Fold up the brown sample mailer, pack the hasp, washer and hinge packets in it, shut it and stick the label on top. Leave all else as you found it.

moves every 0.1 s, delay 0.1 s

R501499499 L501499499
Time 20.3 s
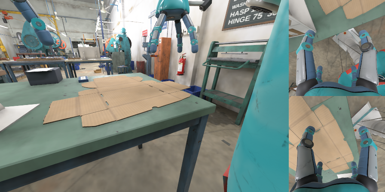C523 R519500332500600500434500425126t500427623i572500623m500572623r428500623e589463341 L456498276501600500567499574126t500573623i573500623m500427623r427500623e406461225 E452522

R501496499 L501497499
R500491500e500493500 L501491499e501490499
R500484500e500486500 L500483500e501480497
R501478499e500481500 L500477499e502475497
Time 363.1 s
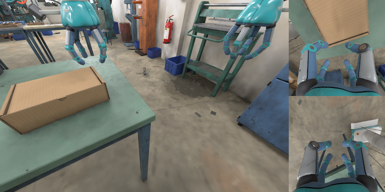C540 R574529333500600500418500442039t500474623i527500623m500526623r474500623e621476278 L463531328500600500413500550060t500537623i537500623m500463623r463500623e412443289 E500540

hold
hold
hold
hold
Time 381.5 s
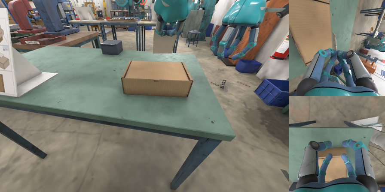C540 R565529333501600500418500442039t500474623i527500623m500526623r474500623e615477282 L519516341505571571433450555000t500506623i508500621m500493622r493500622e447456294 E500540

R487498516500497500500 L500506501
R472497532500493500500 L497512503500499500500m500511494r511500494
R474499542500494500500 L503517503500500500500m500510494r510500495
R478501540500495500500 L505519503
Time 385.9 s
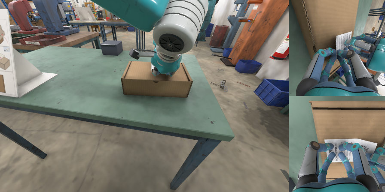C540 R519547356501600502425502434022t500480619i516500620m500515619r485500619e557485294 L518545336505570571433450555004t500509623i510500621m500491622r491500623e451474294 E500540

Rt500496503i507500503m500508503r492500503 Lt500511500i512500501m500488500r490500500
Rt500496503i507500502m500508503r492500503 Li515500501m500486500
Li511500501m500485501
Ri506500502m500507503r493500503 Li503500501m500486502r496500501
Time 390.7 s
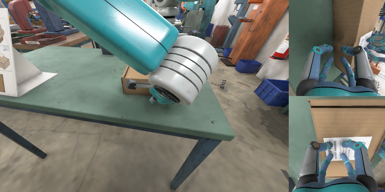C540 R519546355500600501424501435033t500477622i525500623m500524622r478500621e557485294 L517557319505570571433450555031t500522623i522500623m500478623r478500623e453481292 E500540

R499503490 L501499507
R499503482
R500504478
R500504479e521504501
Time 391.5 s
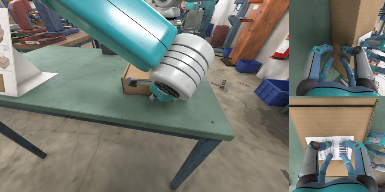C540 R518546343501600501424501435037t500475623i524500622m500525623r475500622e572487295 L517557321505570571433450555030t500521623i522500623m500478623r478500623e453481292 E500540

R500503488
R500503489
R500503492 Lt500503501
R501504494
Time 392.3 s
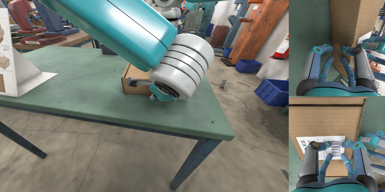C540 R518547339501600501424501435036t500474623i524500622m500524622r475500622e574487295 L517557321505570571433450555030t500522623i522500623m500478623r478500623e453481292 E500540

R501499497 L489489487
R501491498 L479481476499500500500t500507501i504500500m500496500r496500500
R501481498 L470476481493498499500t500510500i511500500m500489500r490500500
R501474498t500495500i505500501m500505501r495500501 L463475493485496499500t500508499
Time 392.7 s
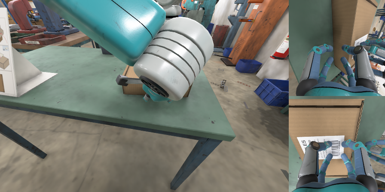C540 R518543338501600500424501435037t500475623i525500623m500525623r475500623e575486295 L509550314505573568432452556041t500529624i525500623m500475623r474500624e445476295 E500540

R506475498500501501500t500492500i508500501m500508501r492500501 L457474504476492499500t500504499
R513478497500503501500t500493500i508500500m500507500 L454474510468489499500
R524481494500505500500 L454474515464488499500
R535482491500507500500r498500500 L455473519465489498500
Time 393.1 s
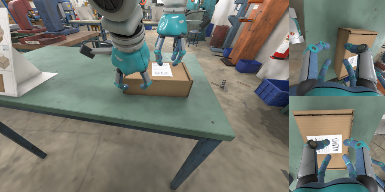C540 R524534337500600501422500438051t500467623i532500623m500532623r468500623e582482295 L489540317499595531423479561053t500533623i533500623m500467623r467500624e422465295 E500540

R547483488500509500500i501500500m500501500e546491491 L458473522472491497500
R555484486500510500500 L462475524480494498500
R563485484499512500500 L465476533489497500500
R564487484499512500500 L470478539
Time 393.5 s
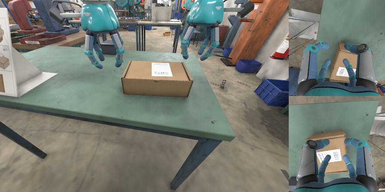C540 R547527331500600501413500450052t500467623i533500623m500533623r467500623e605478288 L472530328500600500417500557053t500533623i533500623m500467623r467500624e410462292 E500540

R541491489499508500500 L482485527
R513496495
R500498499
hold
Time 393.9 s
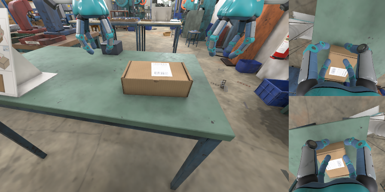C540 R557525329500600500410500457052t500467623i533500623m500533623r467500623e613477284 L468526335500600500418500557053t500533623i533500623m500467623r467500624e410461292 E500540

hold
R500499499
hold
L500498498
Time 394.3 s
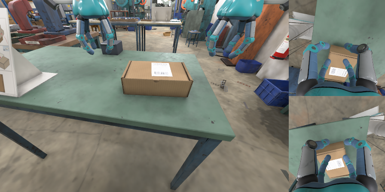C540 R557525329500600500410500457052t500467623i533500623m500533623r467500623e613477284 L468526335500600500418500557053t500533623i533500623m500467623r467500624e410461292 E500540

hold
L500498498
hold
hold
L478500502497507509500t500499500i498500500m500502500r503500499
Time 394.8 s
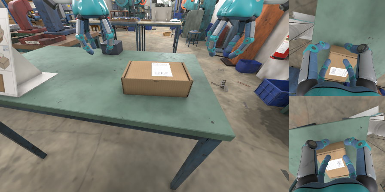C540 R557526329500600500410500457052t500467623i533500623m500533623r467500623e613477284 L468526335500600500417500556053t500533623i533500623m500467623r467500624e410461292 E500540

L456501505493514519500t500495499i492500498m500507498r509500498e506492501
L448501506492516523500t500497500i497500500m500503500r502500500
L449501506492517524500t500496499i493500498m500506498r506500498
L449503506491517525500t500500501i502500501m500499501r498500501
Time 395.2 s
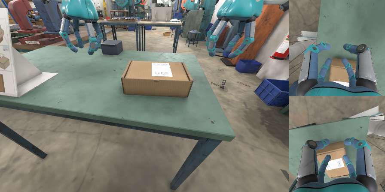C540 R557526329500600500410500457052t500467623i533500623m500533623r467500623e613477284 L450527337473596493432486572046t500530623i529500623m500471623r472500623e412459293 E500540

L448502506491517525500
L448502505492518525500i503500501r497500501
L448502505492518525500t500501500e501500500
L448503505492518525500m500499500
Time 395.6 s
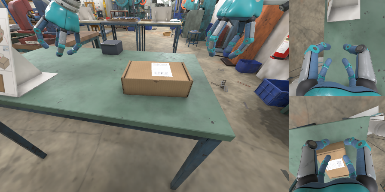C540 R557526329500600500410500457052t500467623i533500623m500533623r467500623e613477284 L426528340438578494461476589046t500530624i530500623m500470623r470500623e413460293 E500540

L448503505492517525500
L448504504492516524500
L451503504492515521500
L470501502495510513500
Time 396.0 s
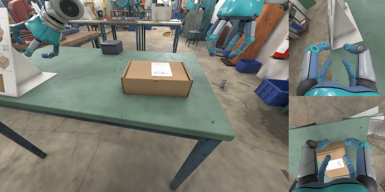C540 R557525329500600500410500457052t500467623i533500623m500533623r467500623e613477284 L403530343414551505493480598048t500531623i530500623m500470623r470500623e410462292 E500540

L490499500
hold
hold
L488502499500501500500
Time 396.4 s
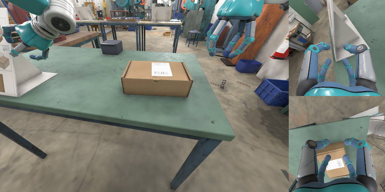C540 R557525329500600500410500457052t500467623i533500623m500533623r467500623e613477284 L398530343411545508500482598048t500531623i530500623m500470623r470500623e409462292 E500540

L475504499
L471505499500501500500
L475503500t500499500i498500500m500501500r501500500e490498496
L478502501t500495499i493500498m500507498r507500498e492499497
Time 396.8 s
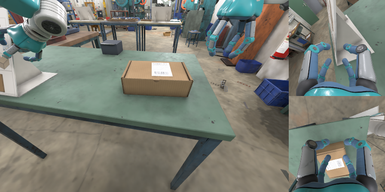C540 R557525329500600500410500457052t500467623i533500623m500533623r467500623e613477284 L388532344411545510502482598048t500531623i530500623m500470623r470500623e404463290 E500540

L479500502t500499500i499500500m500501500r501500500
L482501501t500494499i492500498m500508498r508500498
L487500500t500501501i502500501m500498501r498500501
L494499500
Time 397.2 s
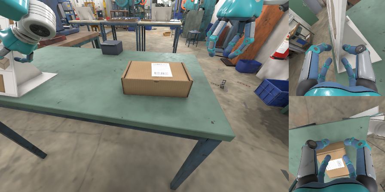C540 R557526329500600500410500457052t500467623i533500623m500533623r467500623e613477284 L380533345411545510502482598039t500527623i525500622m500474622r475500622e401463289 E500540

Lt500502500
hold
Lt500495500i496500500m500504500r504500500
Lt500495500i495500500m500505500r505500500
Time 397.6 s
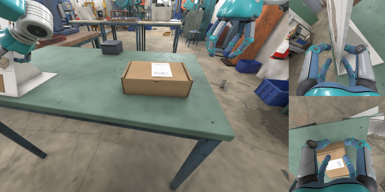C540 R557526329500600500410500457052t500467623i533500623m500533623r467500623e613477284 L379533345411545510502482598043t500528623i528500623m500472623r472500623e400463289 E500540

Li494500500m500505500r505500500
Lt500495500i495500500m500505500r505500500
Lt500495500i494500500m500505500r505500500
Lt500495500i494500500m500505500r506500500
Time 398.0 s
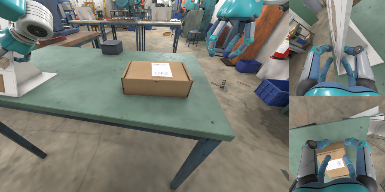C540 R557526329500600500410500457052t500467623i533500623m500533623r467500623e613477284 L379533345411545510502482598031t500522623i522500623m500477623r477500623e400463289 E500540

Lt500495500i494500500m500505500r506500500
Lt500495500i494500500m500505500r506500500
Lt500495500i494500500m500505500r506500500
Lt500495500i494500500m500506500r506500500
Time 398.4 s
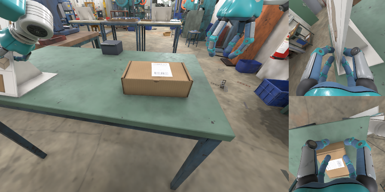C540 R557526329500600500410500457052t500467623i533500623m500533623r467500623e613477284 L379533345411545510502482598020t500516623i516500624m500483623r484500624e400463289 E500540

Lt500495500i494500500m500506500r506500500
Lt500495500i494500500m500506500r506500500
Lt500495500i494500499m500506499r501500499
Lt500495500i498500499m500506500
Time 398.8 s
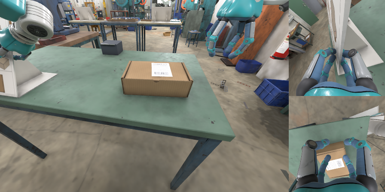C540 R557526329500600500410500457052t500467623i533500623m500533623r467500623e613477284 L379533345411545510502482598008t500510624i510500624m500489624r488500625e400463289 E500540

Lt500500499m500506500
Lt500499499i497500499m500502500r503500499
Lt500488493i482500490m500515490r517500491
Lt500478485i469500477m500527477r530500479
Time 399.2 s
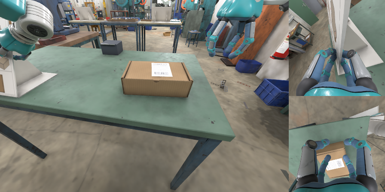C540 R557526329500600500410500457052t500467623i533500623m500533623r467500623e613477284 L379533345411545510502482598005t500510624i510500624m500492624r488500624e400463289 E500540

Lt500472479i463500466m500534467r536500469
hold
Lt500474480r534500471
Lr533500471
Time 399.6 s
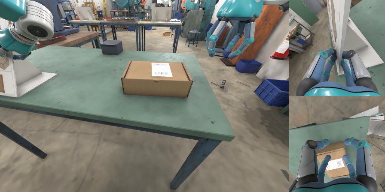C540 R557526329500600500410500457052t500467623i533500623m500533623r467500623e613477284 L379533345411544509502482598001t500507623i508500623m500493623r491500622e401464289 E500540

hold
hold
hold
hold
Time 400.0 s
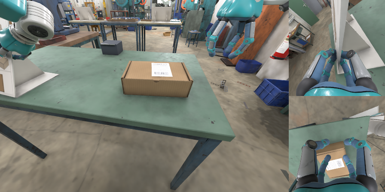C540 R557526329500600500410500457052t500467623i533500623m500533623r467500623e613477284 L379533345411544509502482598001t500507623i508500623m500493623r491500622e401464289 E500540

L499498499
hold
hold
L500498500
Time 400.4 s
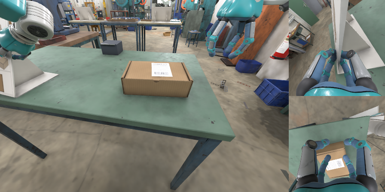C540 R557526329500600500410500457052t500467623i533500623m500533623r467500623e613477284 L379533345411544510502482598000t500507623i508500623m500493623r491500622e401464289 E500540

hold
L506498500500503499500
L517498502500506498500m501534467r532500472
L525498503500507498500
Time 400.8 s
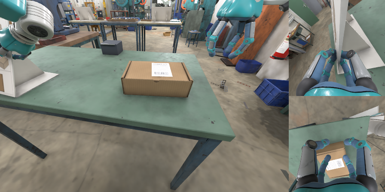C540 R557526329500600500410500457052t500467623i533500623m500533623r467500623e613477284 L380533345411544512504483598000t500507623i508500623m500493623r491500622e401463289 E500540

L528498503500507498500
L528498503500507498500
L527498503500507498500
L528499502500506498500
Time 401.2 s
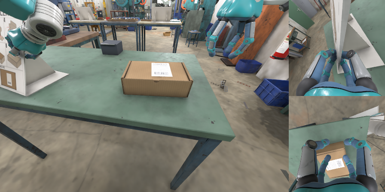C540 R557526329500600500410500457052t500467623i533500623m500533623r467500623e613477284 L392533347414546520514483598000t500507623i508500623m500493623r491500622e406462291 E500540

L527499501500505498500
L528499501500505498500
L528498500500504498500m501534467
L529498498500503499500m501534467e517497504
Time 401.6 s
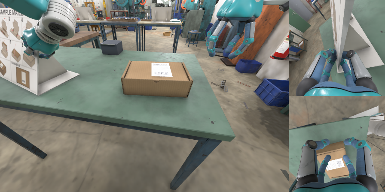C540 R557526329500600500410500457052t500467623i533500623m500533623r467500623e613477284 L404533348416547527521483596001t500507623i508500623m500493623r491500622e411462293 E500540

L529498497500503499500t501475481m501534466r532500473
L530498495500503499500
L530499493500503499500t501475481m501534466
L531499492t501475481m501534466
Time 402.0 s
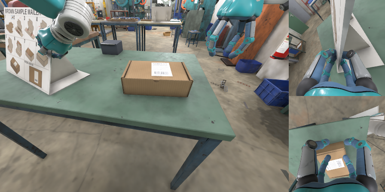C540 R557525329500600500410500457052t500467623i533500623m500533623r467500623e613477284 L417533347417547530524483595000t500507623i508500623m500493623r491500622e419462294 E500540

L532498492500502499500t501475481m501534466
L525498493t501475481m501534466
Lt501475481m501534466
L502499498t501475481m502534466
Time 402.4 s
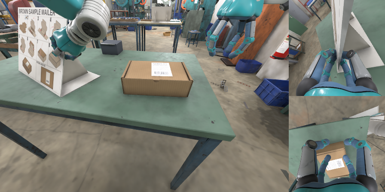C540 R557525329500600500410500457052t500467623i533500623m500533623r467500623e613477284 L428533344417547532527483595000t500507623i507500623m500493623r491500622e424463295 E500540

Lt501475481m502534465
Lt501475481m502534465
L499498499500499499500t501475481m502534465r532501473
L497498500500496499500t501475481m502534465r532501473
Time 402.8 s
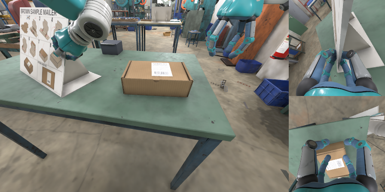C540 R557525329500600500410500457052t500467623i533500623m500533623r467500623e613477284 L428533344417547531526483595000t500507623i507500623m500493623r491500622e424463295 E500540

L496499500500494499500t501475481m502534465
L496499500501494499500t501475481m502534465r531501474
L496498500501494499500t501475481m502534465r531501474
L495498500500494499500t501476481m502534465r531501474
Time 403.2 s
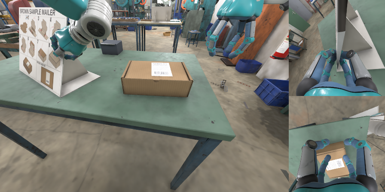C540 R557525329500600500410500457052t500467623i533500623m500533623r467500623e613477284 L427533344415547524518483597000t500507622i507500623m500493623r492500622e425465296 E500540

L495499500500494499500t501476481m502535465r531501474
L496499500500494499500t501476482m502535465r531501474
L497499499500495499500t501476482i465501468m502535465r531501474
Lt501476482m502535464
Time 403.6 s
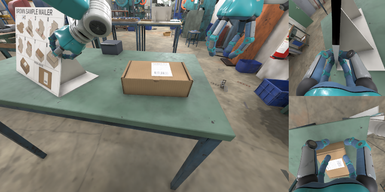C540 R557525329500600500410500457052t500467623i533500623m500533623r467500623e613477284 L425533344414547517510483598000t500507622i507500623m500493623r492500622e426466296 E500540

Lt501476482m502535464
Lt501476482m502535464
Lt501476482m502535464
L501498499501498500500t501476482m502535464
L502498498501496500500t501476482m502535464
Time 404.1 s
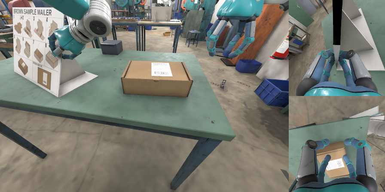C540 R557525329500600500410500457052t500467623i533500623m500533623r467500623e613477284 L425533344413547516509483598000t500507622i507500623m500493623r492500622e426467296 E500540

L503498498500495499500t501476482m502535464
L503498497500494499500t501476482m502535464r530501475
L503499497501494499500t501476482m502535463
L504499497501494499500t501476482m502535463
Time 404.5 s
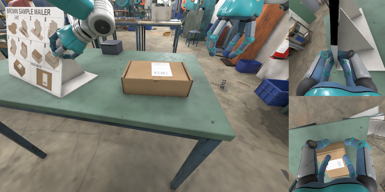C540 R557525329500600500410500457052t500467623i533500623m500533623r467500623e613477284 L427533343412547509501483598000t500507622i507500623m500493623r492500622e428469296 E500540

L503498497500495500500t501476482m502535463
Lt501476482m502535463
Lt501476482m502535463
Lt501476482m502535463
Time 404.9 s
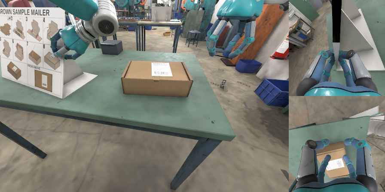C540 R557525329500600500410500457052t500467623i533500623m500533623r467500623e613477284 L427533343412547505497483599000t500507622i507500623m500493623r492500622e430470296 E500540

Lt501476482m502535463
Lt501487492i480500486m502522484r517500489
Lt500501500i499500500m500501500r501500500
Lt500502500i501500500m500499500r499500500
Lt500502500i502500500m500497500r497500500
Lt500503499i503500499m500497499r497500499
Lt500508500i509500499m500491499r492500500
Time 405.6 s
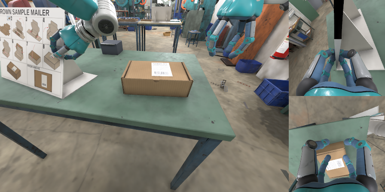C540 R557525329500600500410500457052t500467623i533500623m500533623r467500623e613477284 L427533343412547505497483598006t500510623i509500624m500490624r489500623e430470296 E500540

Lt500518500i519500499m500481499r481500500
Lt500520500i520500500m500480500
Lt500513500i514500500m500486500r487500500
Lt500505500
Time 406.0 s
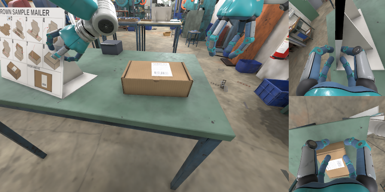C540 R557525329500600500410500457052t500467623i533500623m500533623r467500623e613477284 L427533343412547505497483598040t500528623i526500623m500474623r474500623e430470296 E500540

Li502500500m500499500
L500499499
L504498497t500499500
L512497494e510495500
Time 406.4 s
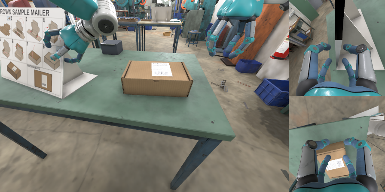C540 R557525329500600500410500457052t500467623i533500623m500533623r467500623e613477284 L428533342412547505497483598045t500530623i529500623m500471623r471500623e430470296 E500540

L522495490e518492500
L529493487e522491499
L531492486501499499500e523489498
Re500502500 L528492486501498497500e520488498
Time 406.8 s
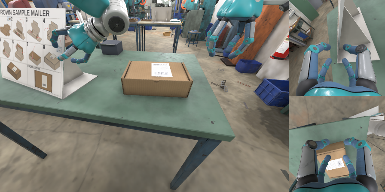C540 R557526329500600500410500457052t500467623i533500623m500533623r467500623e613477284 L439531338412548505496482598045t500529623i529500623m500471623r471500623e439466296 E500540

L527491488502496494500e516486497
L526489489504493490500e511485498
L526488489505490486500e503484498
L525487489506487482500e492485499
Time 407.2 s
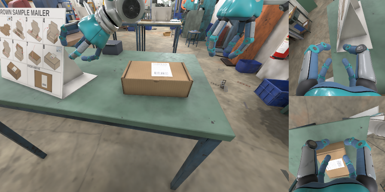C540 R557526329500600500410500457052t500467623i533500623m500533623r467500623e613477284 L451527333420559500484479596045t500529623i529500623m500471623r471500623e443459295 E500540

L525486489508484478500e484484500
L524486489510481474500e475483500
L525484489511479471500e467481498
L525484488512477468500e458485497
